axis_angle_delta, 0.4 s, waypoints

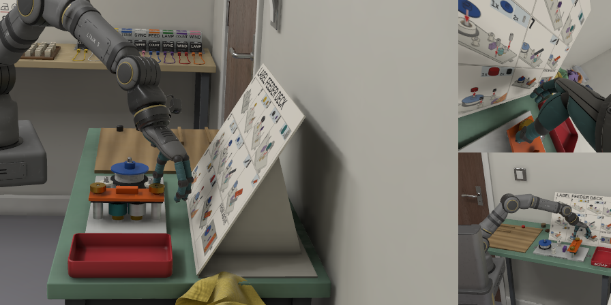R 334 -530 75, -1 1 -100, 27 -96 -1, 61, tips 8 -5 103, 20 68 106, 5 69 106. Base. Camera -42 -1750 541, 35 89 -29, 93 -35 5

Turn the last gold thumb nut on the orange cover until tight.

position: -0.5 0.2 1.5; rotation: -0.82 -0.50 -0.29 0.6; gripper: 4.5; thumb: 0.7 1.6 0.1; index: 0.0 0.0 0.0; middle: 0.0 0.0 0.0
base: 0.0 0.0 0.0
